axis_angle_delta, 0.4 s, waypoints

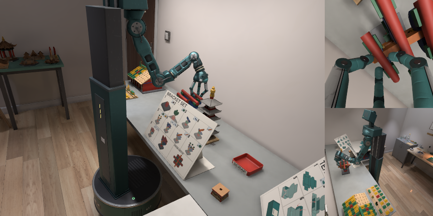R 401 -252 185, -4 -1 -100, -16 99 -1, 31, tips 0 -21 152, 27 16 153, -17 10 153. Base. Camera -648 -1053 729, 60 66 -45, 75 -66 5

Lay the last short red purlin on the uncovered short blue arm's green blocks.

position: 0.0 0.0 1.4; gripper: 3.2; thumb: 0.0 0.0 0.0; index: 0.1 0.0 0.1; middle: -0.1 0.0 0.0
